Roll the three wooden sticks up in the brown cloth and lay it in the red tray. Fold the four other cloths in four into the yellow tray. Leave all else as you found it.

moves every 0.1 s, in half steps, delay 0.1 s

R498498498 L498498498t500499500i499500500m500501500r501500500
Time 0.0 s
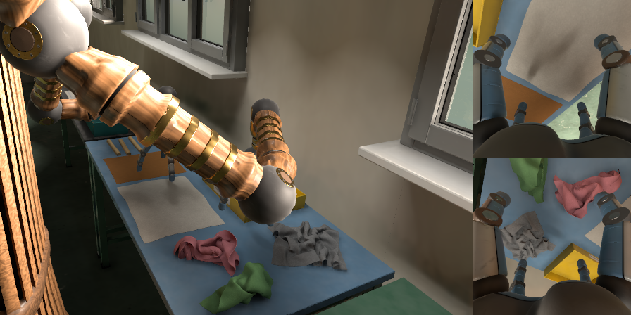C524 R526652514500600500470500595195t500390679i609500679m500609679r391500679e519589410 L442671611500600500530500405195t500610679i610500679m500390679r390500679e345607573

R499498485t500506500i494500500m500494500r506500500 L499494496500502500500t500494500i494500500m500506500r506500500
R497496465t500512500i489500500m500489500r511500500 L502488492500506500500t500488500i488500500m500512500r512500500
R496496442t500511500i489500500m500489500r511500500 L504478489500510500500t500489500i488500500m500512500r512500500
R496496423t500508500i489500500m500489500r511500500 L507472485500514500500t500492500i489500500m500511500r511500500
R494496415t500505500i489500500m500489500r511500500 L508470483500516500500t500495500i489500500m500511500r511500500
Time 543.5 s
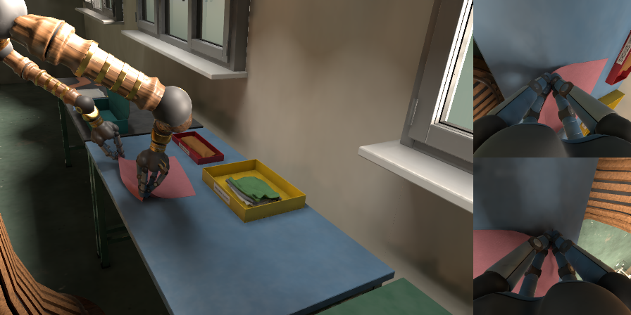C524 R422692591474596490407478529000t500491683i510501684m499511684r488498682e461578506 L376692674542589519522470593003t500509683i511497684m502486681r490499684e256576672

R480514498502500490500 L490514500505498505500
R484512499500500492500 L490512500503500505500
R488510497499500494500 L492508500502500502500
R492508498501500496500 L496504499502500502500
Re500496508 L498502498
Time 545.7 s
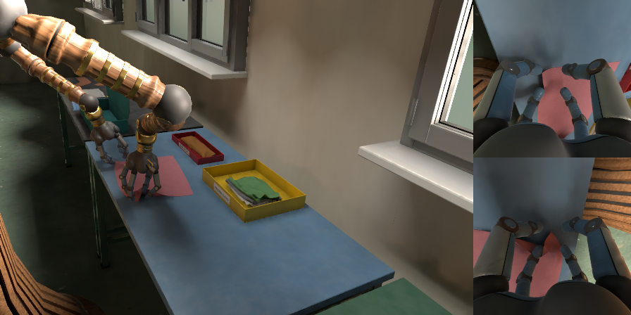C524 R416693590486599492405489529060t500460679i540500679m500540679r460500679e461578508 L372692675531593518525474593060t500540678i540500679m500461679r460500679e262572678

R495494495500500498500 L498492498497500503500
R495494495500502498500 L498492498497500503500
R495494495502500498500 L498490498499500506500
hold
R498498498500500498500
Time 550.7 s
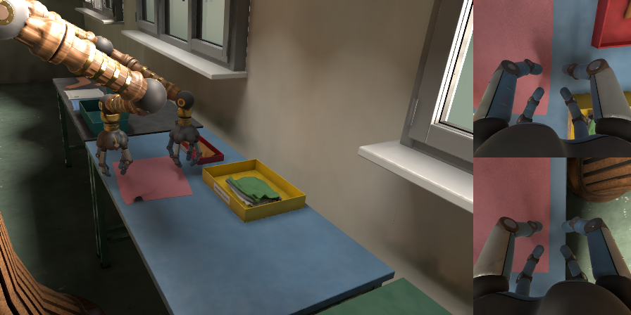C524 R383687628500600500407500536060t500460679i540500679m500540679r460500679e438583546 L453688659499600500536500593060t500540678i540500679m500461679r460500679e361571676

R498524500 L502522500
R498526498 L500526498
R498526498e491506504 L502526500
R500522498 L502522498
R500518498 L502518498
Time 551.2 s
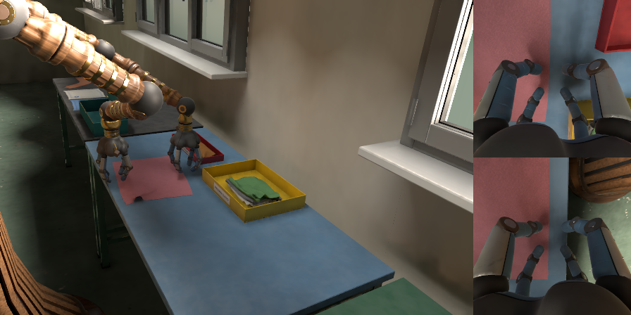C524 R383695628500600500407500536060t500460679i540500679m500540679r460500679e435585546 L454695660499600500536500593060t500540678i540500679m500461679r460500679e363574673

R498514498 L500512498
R500510498 L500508498
hold
hold
hold
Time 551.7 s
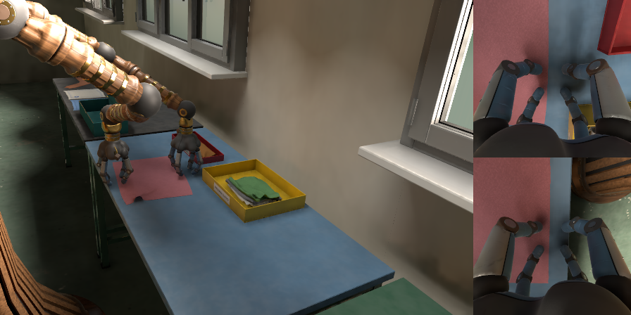C524 R383698628500600500407500536060t500460679i540500679m500540679r460500679e433587546 L455698660499600500536500593060t500540678i540500679m500461679r460500679e364576671

hold
L498498498
R498502498 L498500498
R498506498 L498502498500502500500
R499506496 L498502498
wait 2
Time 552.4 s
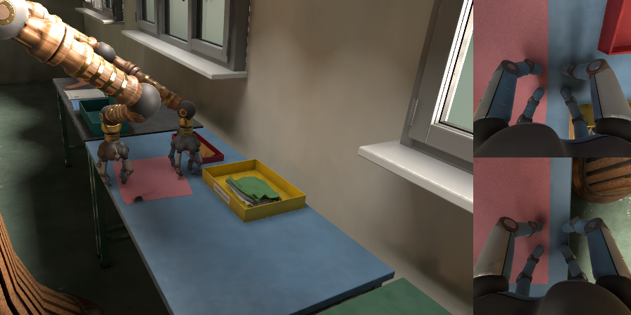C524 R383698628501600500407501536060t500461679i540500679m500540679r460500679e433587547 L454698660499600500537500593059t500540678i540500679m500461679r460500679e364577671

R498504498
hold
L498502498m501499500
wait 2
R500502498t500505500i495500500m500496500r504500500 Lt500496500i496500500m500504500r505500500
R502502498 L495502497
R504502499t500505500i495500500m500496500r505500500 L493502494t500496500i496500500r505500500
R504502499t500505500i495500500m500495500r505500500 L493500494t500496501i496500501m500504501r505500500
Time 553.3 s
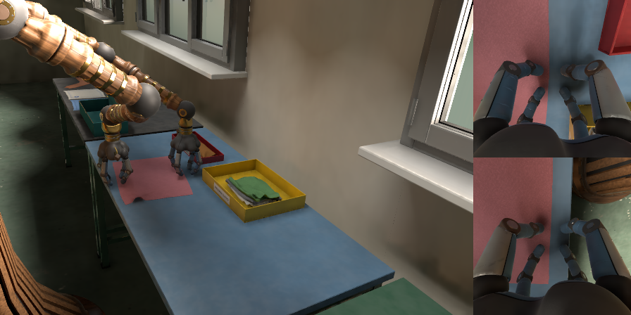C524 R384698628501600500407501536052t500465679i536500679m500537679r464500679e433587547 L454698660500600500537500593053t500537678i537500678m500464678r464500679e364577671

R506502499t500504500i495500500r504500500 L493500494t500496501i496500501r505500500
R506502499t500504500i495500500m500495500r504500500 L493500496t500495500i496500500m501504500r505500500
R506502499t500504500i495500500m500495500r504500500 L491502494t500494500i495499500m501505500r505500500
R506502499t500504500i495500500m500495500r504500500 L491502494t500494500i495499500r505500500
R506502501t500504500i495500500m500495500r504500500 L493500494t500495500m500504501r505500500
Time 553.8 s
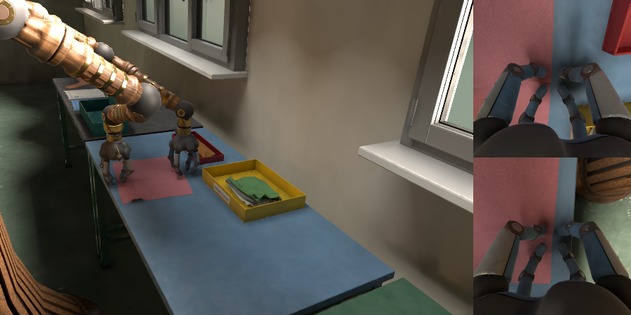C524 R385698629500600500407500536038t500472678i529500679m500530679r470500678e433587546 L452698659500600500537500593038t500529679i530501679m500471678r471500679e362577672

R506502501t500503500i495500500m500495500r504499500 L493502494t500494500i496500501m500504501r505500500
R504502499t500503501i495500500m500495500r504499501 L493502494t500494500i496500501m500504501r505500500
R504502499t500503501i495500500m500495500r504499501 L491502494t500494500i495500500m501504500r505500500
R506502499t500504501i495500500m500495500r504499500 L491502494t500494500i495499500m501505500r506500500
R506502499t500504500i495500500m500495500r505499500 L493502494t500494500i495499500m501504500r506500500
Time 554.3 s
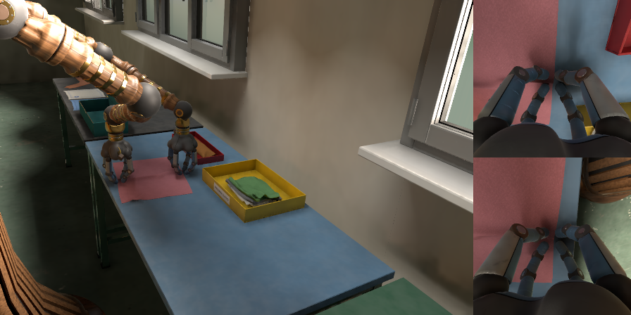C524 R387698630500600500407500536024t500479679i521500679m500523679r476501679e433587546 L451698658500600500537500593022t500520679i522501679m499478678r478500679e361577672

Rt500504500i495500500m500495500r505499500 L493502494t500494500i495499501m501504501r506500500
Rt500504500i495500500m500495500r505499500 Lt500494499i495499500m500504500r506500499
Rt500504501i495500500m500495500r505500500 Lt500494499i495500500m500504500r506500499
Rt500505500i494500500m500495500r505500500 L498504498t500495500i495500500m500504500r506500500
Rt500500499i494499500m500494500r505500500 Lt500495500i495500500m500504500
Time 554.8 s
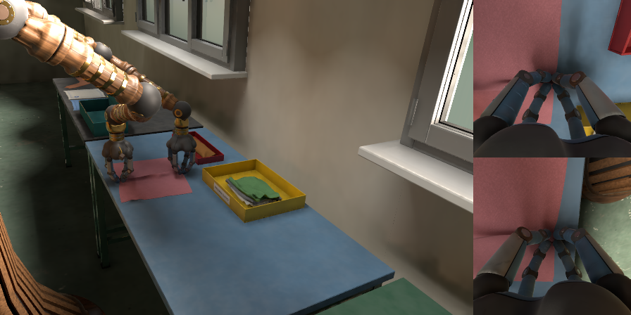C524 R388698630501600500407501536012t500484679i515502680m500516679r483500679e434586546 L450698658500600500537500593007t500512679i515500679m499484678r487500679e360577673

Rt500499499i493498499m500494500r506500500 Lt500494499i500500499m501505500r506500499
R500504498i493498499m500493499r506500499 L499504496t500492499i501500499m501506500r508500500
Ri491499501m500492500r507500499 Lt500497498m501506499r509500500
Ri491500500m500491501r503500499 Lt500498498m500507499r502500498
Rt500504499i494500496m501493496r507500497 Lm500509500
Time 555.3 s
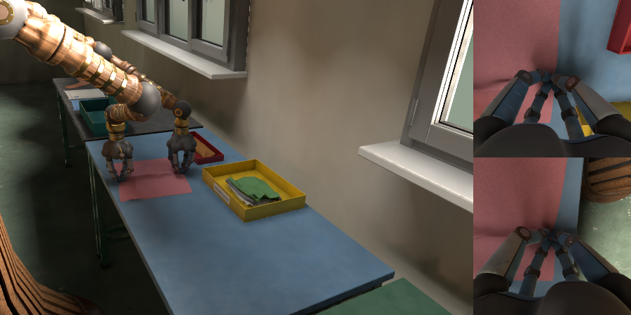C524 R387698630500600500407500536009t500483679i508500682m499511682r487500681e434586546 L450698658500600500537500593003t500510681i517500680m500488680r491500682e360577673

Rt500508496i490501491m501488491r512500493 Lm500509500
Rt500511495i486502489m501485489r516500492 Lt500493497i494499498m500506496r510500497
Rr515499492 Lt500489495i489498495m500509492r516500494
Lt500486493i485498492m500513489r520500491
Lr519500491
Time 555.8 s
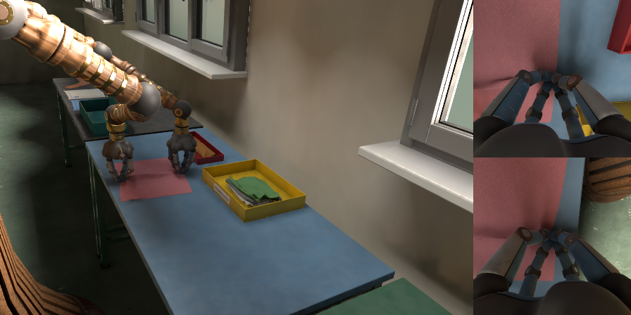C524 R387698630500600500407500536005t500485679i508497680m500509680r489501680e434586546 L450698658500600500537500593000t500510681i516502679m500489681r490500682e360577673

Lr519501492
hold
Lm499516491
hold
R499500496 L497506497
R499492496 L497496497
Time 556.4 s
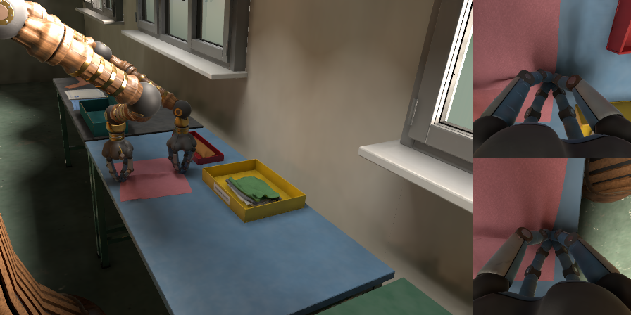C524 R387698630500600500407500536005t500485679i508497680m501509680r489501680e434586546 L450697658500600500537500593001t500509681i513502678m501489681r491499683e360577673

R499478496 L497484495
R498464498 L497468495
R499456496 L497456497502498500500
R497454495500498500500 L497454497
R497456495 L497456497
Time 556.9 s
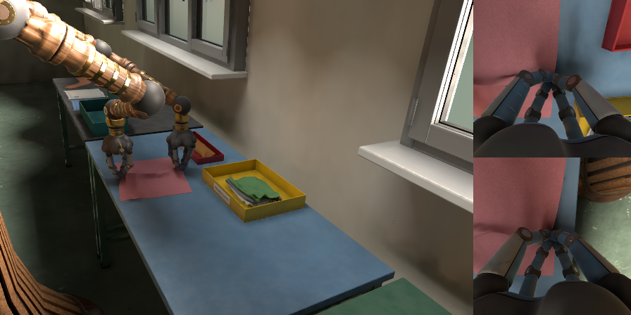C524 R387691630500600500407500536005t500485679i508497680m500509680r489501680e437584545 L450692658500600501536499593001t500509681i513502678m501489681r491499683e358574676

R497458495e513478505 L498456498498498502500e504478511
R499456496 L498456498
R499456496500498500500 L498456500
R495458493 L497456497500498500500
R495456493498498500500 L497454497
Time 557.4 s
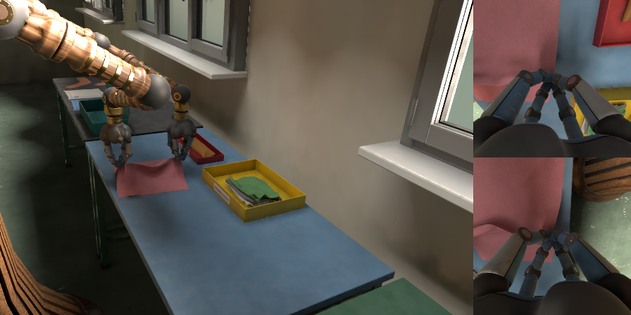C524 R387679629500600501406500535005t500485679i508497680m500509680r489501680e441579545 L449680658500600500535500593001t500509681i513502678m501489681r491499683e356568680

R497456493 L497456497
R497456493500498500500e514478503 L497458497500498502500
R497456493e514476503 L497456497e504476509
R498456491500498500500 L499454496500498500500e504474509
R498454489 L497452495500498500500
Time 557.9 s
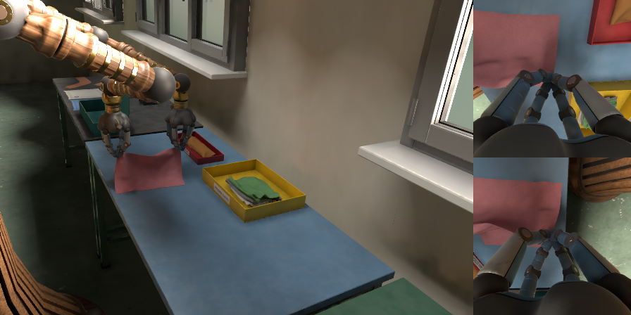C524 R386667628501600501406500533005t500485679i508497680m500509680r489501680e445573545 L449667658499600500534500594001t500509681i513502678m501489681r491499683e354561684

R498452489498498500500 L497450493500498500500
R498454489 L497452493500498500500
R499456487500498502500 L497456493500496502500
R501458486500496500500 L500458492
R503462484 L500464490500498500500
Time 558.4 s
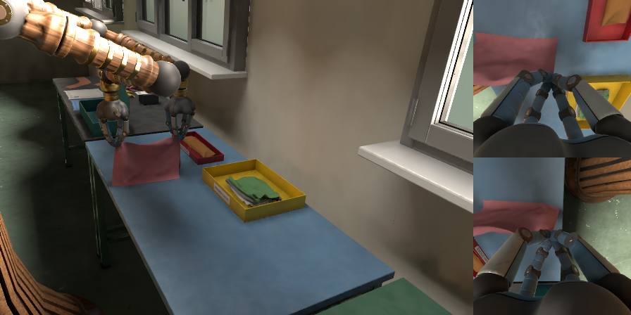C524 R386654626500600500405500531005t500485679i508497680m500509680r489501680e449568544 L448654657500600500531500595001t500509681i513502678m501489681r491499683e353555687

R504468482e513482495 L501468488500498500500e508482502
R505474478e517484489 L503472484500498500500
R510476473500498500500e518488481 L509474477
R515478466e520492476 L513478468500498502500
R517480461500498502500e523492470 L516480465
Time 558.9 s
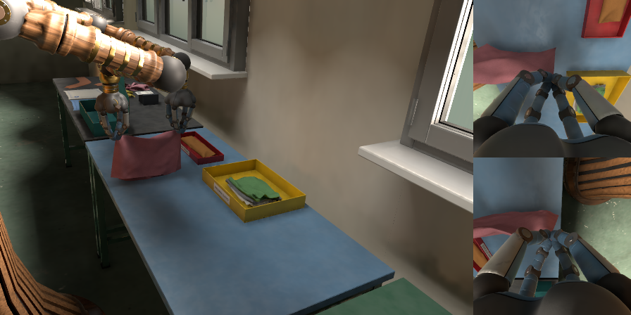C524 R388646621501600501404501530005t500485679i508497680m500509680r489501680e454564541 L450646654500600500529500596001t500509681i513502678m501489681r491499683e354551688

R517486461 L516486465
R515490466498498500500 L513488468
R509494475 L509492475
R505496485 L505496485500498500500
R502498490 L502498492
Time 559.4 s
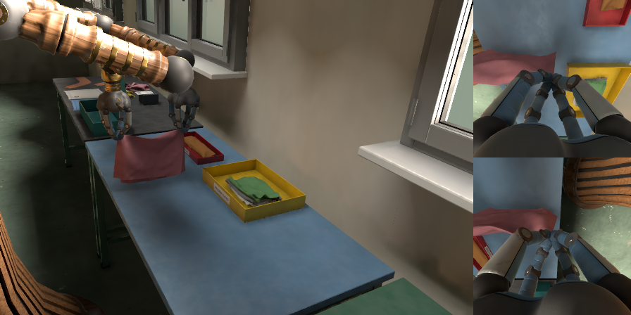C524 R392642612500600500404500528005t500485679i508497680m500509680r489501680e459563533 L454643645499600500529500596001t500509681i513502678m501489681r491499683e360550685

hold
hold
R498498498
hold
hold
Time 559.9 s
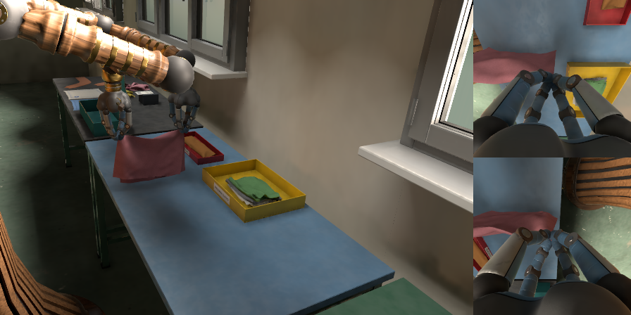C524 R393642611500600500404500528005t500485679i508497680m500509680r489501680e459562533 L454643645499600500528500596001t500509681i513502678m501489681r491499683e361550685

hold
hold
hold
hold
hold
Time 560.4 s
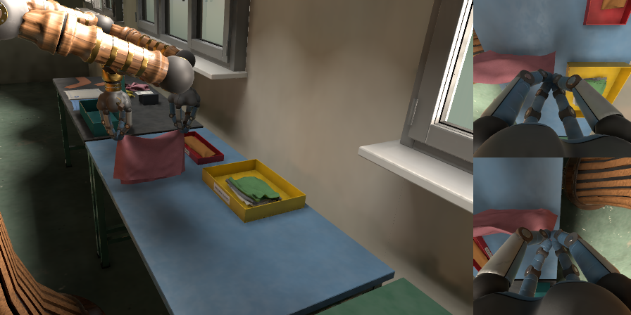C524 R393642611500600500404500528005t500485679i508497680m500509680r489501680e459562533 L454643645499600500528500596001t500509681i513502678m501489681r491499683e361550685

hold
hold
hold
hold
hold
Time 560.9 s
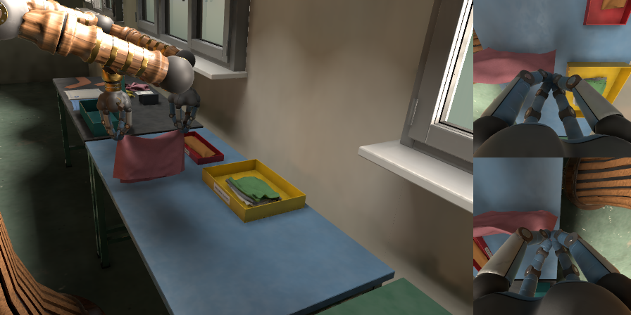C524 R393642611500600500404500528005t500485679i508497680m500509680r489501680e459562533 L454643645499600500528500596001t500509681i513502678m501489681r491499683e361550685

hold
hold
hold
hold
hold
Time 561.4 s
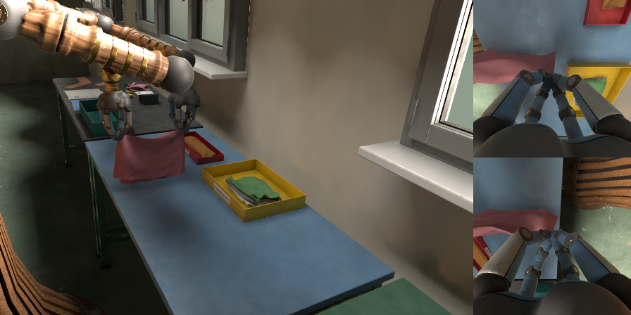C524 R393642611500600500404500528005t500485679i508497680m500509680r489501680e459562533 L454643645499600500528500596001t500509681i513502678m501489681r491499683e361550685

hold
hold
hold
hold
hold
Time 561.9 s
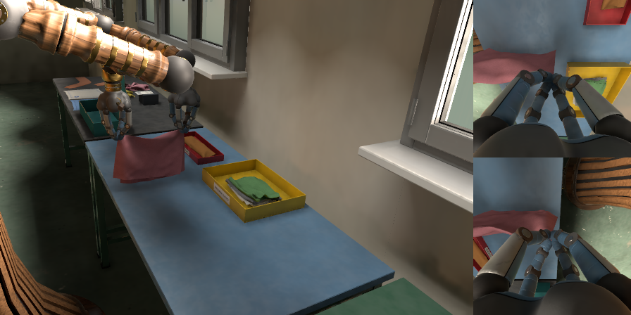C524 R393642611500600500404500528005t500485679i508497680m500509680r489501680e459562533 L454643645499600500528500596001t500509681i513502678m501489681r491499683e361550685

hold
R499510496504500501500 L501508496504500501500
R501522494505500503500 L501520494506500501500
R506530491507500504500 L504530491507500504500
R507532487509500504500 L507534487507500504500
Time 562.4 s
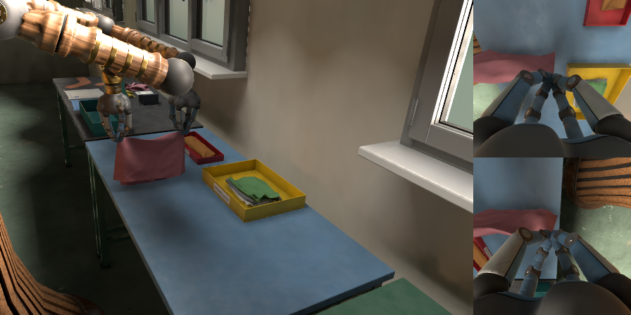C524 R393645611499600502404499528005t500485679i508497680m500509680r489501680e460564530 L454645645498600502528498596001t500509681i513502678m501489681r491499683e362551684

R509534475509500504500 L511534478507500504500
R515530470507500504500 L515530470507500504500e544508468
R515528466505500503500 L515526466508500502500
R515528466505500503500 L513526468506500501500
R515530468e510510455 L513528470504500501500
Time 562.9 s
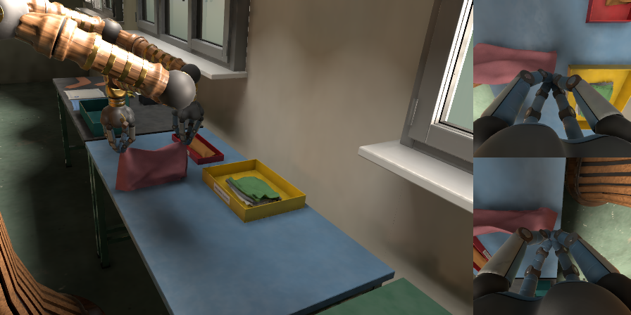C524 R396654605496600509404493528005t500485679i508497680m500509680r489501680e462570518 L458654639495599509528493596001t500509681i513502678m501489681r491499683e372554677

R515528470504500501500e509506459 L513528470504500501500
R513528470504500501500 L513528468504500501500
R513528470503500503500 L515528470504500501500
R515528468 L515528468504500501500
R515528468504500501500 L513528468504500501500
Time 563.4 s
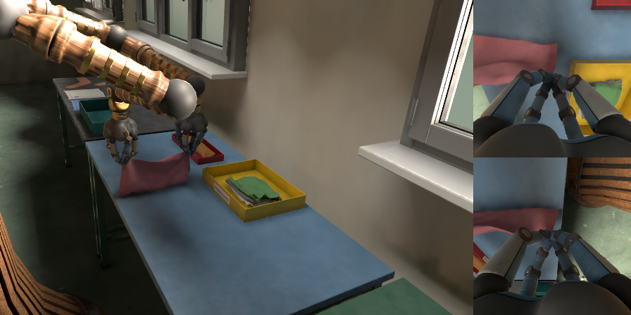C524 R400662598493599512404490527005t500485679i508497680m500509680r489501680e464574506 L462663631493599512528490595001t500509681i513502678m501489681r491499683e380559669

R515528468 L513528470504500501500
R515528470504500501500 L513526470504500501500
R515528470503500503500 L513526470
R515528468 L515528470504500501500
R513526470502500500500 L515528470e532510456
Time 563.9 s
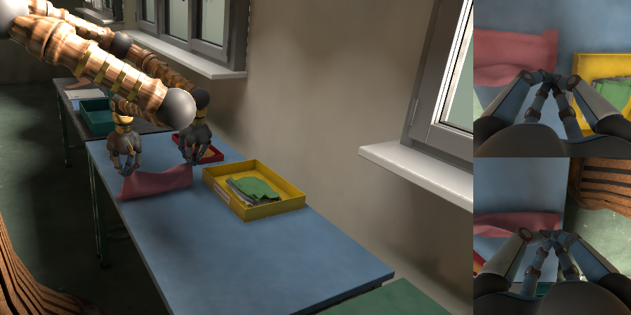C524 R405671589492598515404488527005t500485679i508497680m500509680r489501680e465576493 L466671623491598515528488595001t500509681i513502678m501489681r491499683e387564659

R513528470504500501500 L513526468502502500500
R515528470 L513526470
R513526470 L513528470502500500500
R513526470 L512526472
R515528470 L513526470
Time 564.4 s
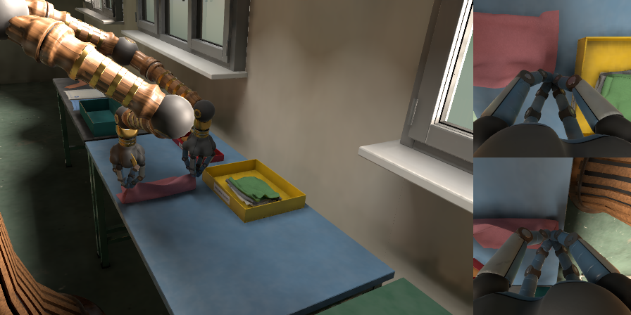C524 R409679581491598517405487527004t500485679i508497680m500509680r489501680e464578483 L471680615489598518529486595001t500509681i513502678m501489681r491499683e394568647

R515528470500500502500 L513526470
R515526470 L515526470
R515526470 L515526470
R514526472502500500500 L513526470502500498500
R513528470 L512526472
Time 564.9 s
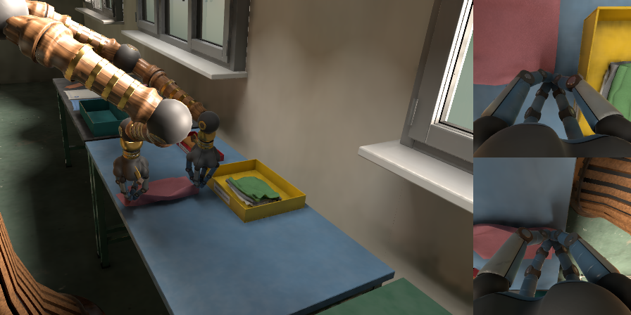C524 R414687573490598517405486527004t500485679i508497680m500509680r489501680e464578475 L475688607489598518529486595001t500509681i513502678m501489681r491499683e398572635

R512528472 L512526472
R511524476 L509524475
R510520480 L507520479
R505516485 L505514485
R502510490 L502510490
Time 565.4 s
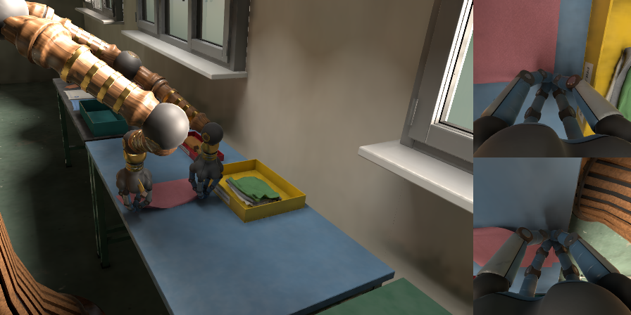C524 R418694566490598518405485526004t500485679i508497680m500509680r489501680e463578468 L479695599489598519529485595001t500509681i513502678m501489681r491499683e402576622

R501504494 L499504496
hold
R498500502
hold
hold
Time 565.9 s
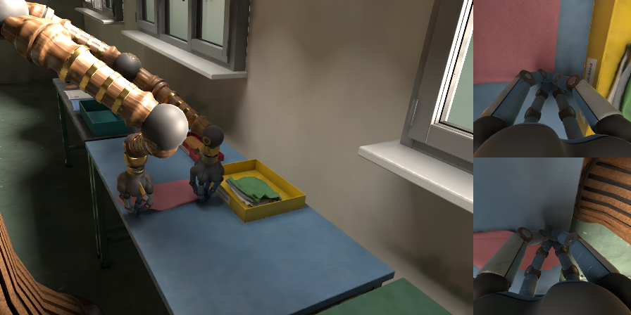C524 R419696564490598518405485526004t500485679i508497680m500509680r489501680e462579467 L480697598490598519529485595001t500509681i513502678m501489681r491499683e402577620

Lt500490494i492498496m499514492r517501491
R496498501 Lt500492496i495498498m499511495r513501494
L495498503t500493496i496498498m499510495r512501494
hold
R498500502
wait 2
R498494502498500498500t500505496i490503493m500490493r511499493
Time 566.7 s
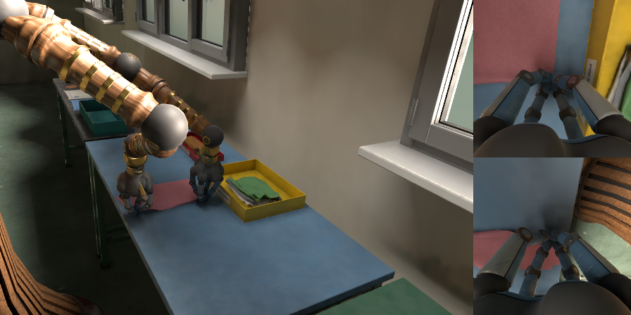C524 R419696564490598518405485527004t500485679i508497680m500509680r489501680e462579467 L480697598490598519529485595001t500510681i514502678m501488681r490499683e402577620

R498492502497500497500t500493499i506503498m500507498r495499497
R498492502497500497500t500482500i524503500m500522501r479499501
R498492502497500497500t500479502i529503501m499525501r475499501
R496490501497500497500t500483501i526501501m499524500r477500501
R496490501497500497500t500491500m500514499
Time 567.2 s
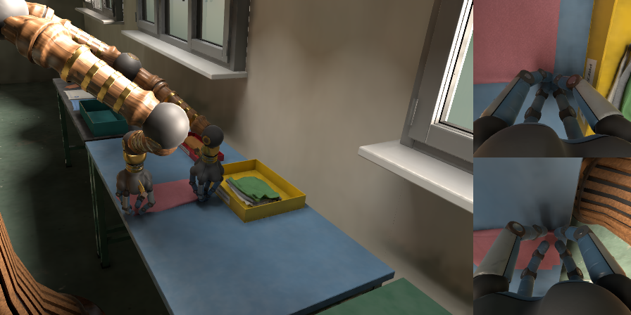C524 R419694565492598516404488527037t500469679i526500679m500526680r473500679e463578469 L480697598490598519529485595001t500510681i514502678m501488681r490499683e402577620

R497492503495500497500
R498492502
R498492502496500499500
R498492502494500499500
R498492502495500497500
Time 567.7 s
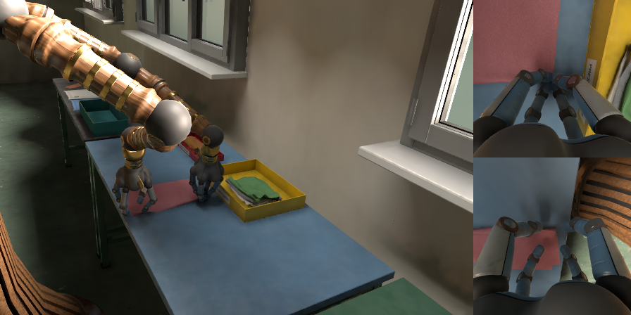C524 R419692565494599512404490527059t500460679i540500679m500539679r461500679e464577472 L480697598490598519529485595001t500510681i514502678m501488681r490499683e402577620

R498490502497500497500
R496490501497500497500
R495492503497500497500
R493488513497500497500
R489482524497500497500
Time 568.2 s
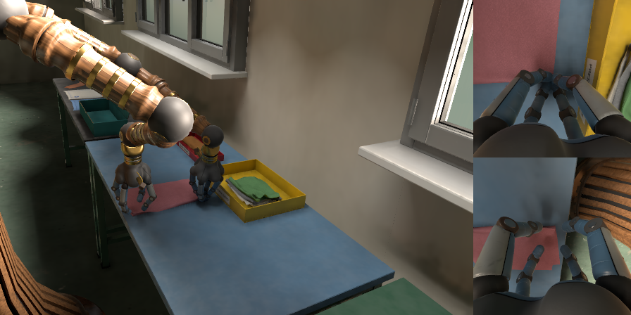C524 R418690565496600508404494528059t500460679i540500679m500539679r461500679e465577475 L480697598490598519529485595001t500510681i514502678m501488681r490499683e402577620

R481476539496500499500
R479474549494500499500
R479480553495500497500
R478488555497500497500
R478494555497500497500e490506565
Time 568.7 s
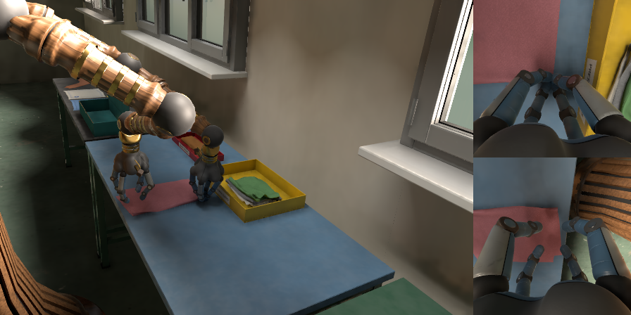C524 R414684576498600504404497528059t500460679i540500679m500540679r461500679e464577489 L480697598490598519529485595001t500510680i514502678m501488681r490499683e402577620

R478498555e488506565
R480500557500502498500
R480500557500502498500
R480500557
R479500559498500500500
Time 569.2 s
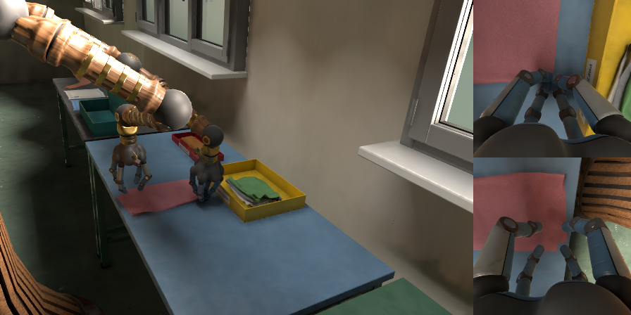C524 R409684591499600502404499529059t500460679i540500679m500540679r461500679e460580506 L480697598490598519529485595001t500510680i514502678m501488681r490499683e402577620

R480502557
R480502557500502498500 L498498502
R480502555500502498500e476500556
R480504553
R484510546
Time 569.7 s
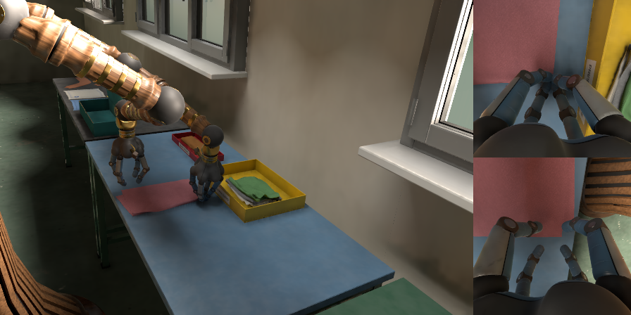C524 R404685607500600500405500530060t500460679i540500679m500540679r461500679e454581522 L480697599490598519529485595001t500510680i514502678m501488681r490499683e402577620

R486514538
R490514529500502498500
R492510519
R496504507
R498500500502500500500
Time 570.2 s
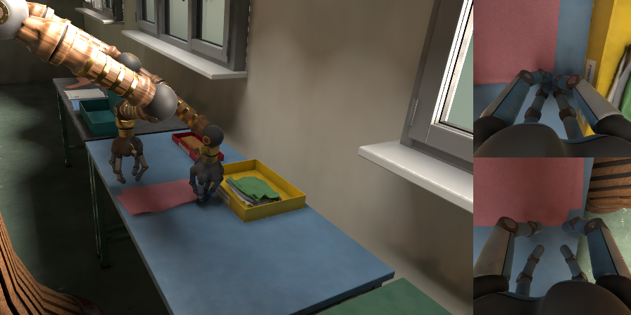C524 R401688617500600499405501531060t500460679i540500679m500540679r461500679e447583532 L480697599490598519529485595001t500510680i514502678m501488681r490499683e402577620

R498500498
hold
hold
hold
R498504500
R498510500
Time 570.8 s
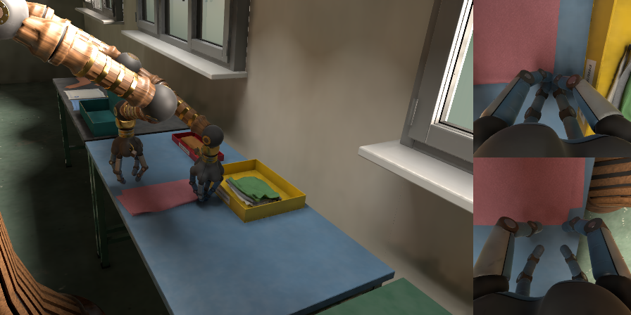C524 R401689618500600500405500531060t500460679i540500679m500540679r461500679e447583532 L480697599490598519529485595001t500510680i514502678m501488681r490499683e402577620

R498514502
R498518502
R498520500
R498520500
R498516502
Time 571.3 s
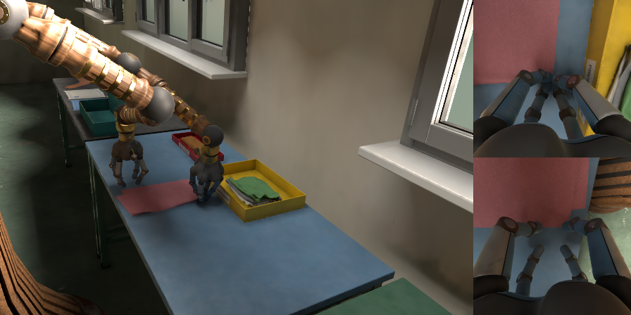C524 R401694618500600500405500531060t500460679i540500679m500540679r461500679e445586532 L480697599490598519529485595001t500510680i514502678m501488681r490499683e402577620

R498514502
R498512500
R498508500
hold
hold
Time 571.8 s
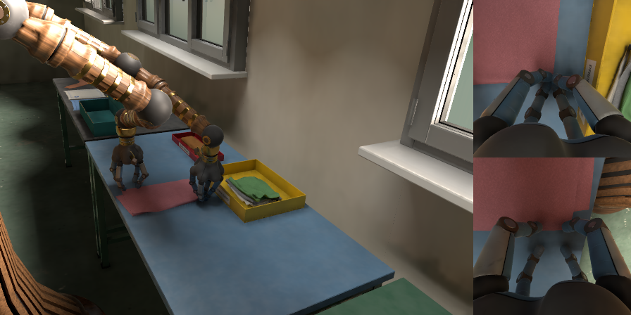C524 R401698618500600500405500531060t500460679i540500679m500540679r461500679e443587533 L480697599490598519529485595001t500510680i514502678m501488681r490499683e402577620

hold
hold
hold
R498498498
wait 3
R498502498
R498504498
hold
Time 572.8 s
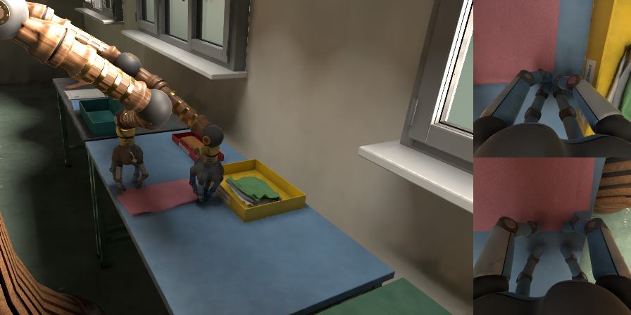C524 R400698618500600500405500531060t500460679i540500679m500540679r461500679e443588532 L480697599490598519529485595001t500510680i514502678m501488681r490499683e402577620

R500500500
hold
R498502500
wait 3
R498500498t500505500i495500500m500495500r505500500
R499502496
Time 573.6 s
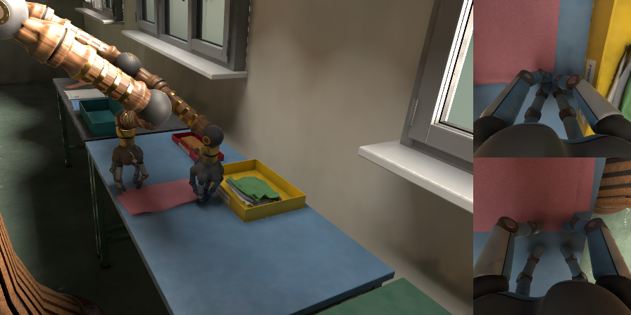C524 R401698618500600500405500531059t500460679i540500679m500540679r461500679e443588533 L480697599490598519529485595001t500510680i514502678m501488681r490499683e402577620

R501502494t500505500i495500500m500495500r505500500
R502502492t500505500i495500500m500495500r505500500
R500502492t500504500i496500500m500495500r505500500
R500502492t500504500i496500500m500495500r505500500
R500502492t500504501i496500501m500495500r505500500
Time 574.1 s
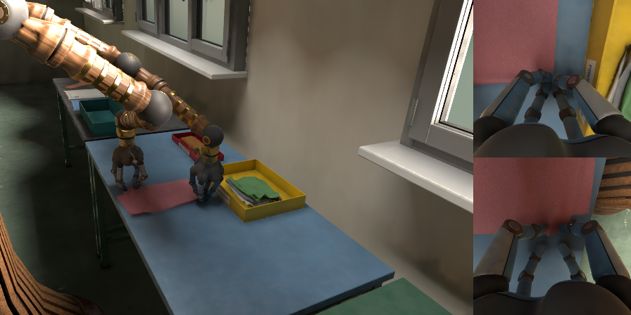C524 R401698617500600500405500531044t500469678i532500678m500532679r468500679e444588531 L480697599490598519529485595001t500510680i514502678m501488681r490499683e402577620

R500502492t500504501i496500501m500495500r505500500
R500502492t500504501i496499501m500495500r505500500
R500504492t500505500i495499500m500495500r506500500
R500504492t500505500i495499500m500495500r506500500
R500504492t500505500i495500500m500495500r506500500
